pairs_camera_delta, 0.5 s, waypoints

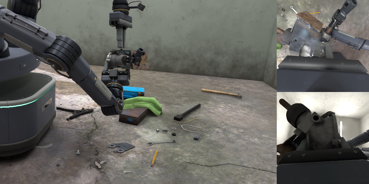R -85 -143 1220, 8 -90 42, -98 0 18, 77. L -68 -190 1153, 1 100 6, -42 6 -91, 11. Camera 612, 9 -95 -28

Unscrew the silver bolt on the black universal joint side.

R: position x=+0 y=-6 z=+0 rotation rx=-0.3 ry=+0.4 rz=-1.6 grip=-10 | L: position x=+0 y=+0 z=+0 rotation rx=-0.1 ry=+0.1 rz=+0.1 grip=+13
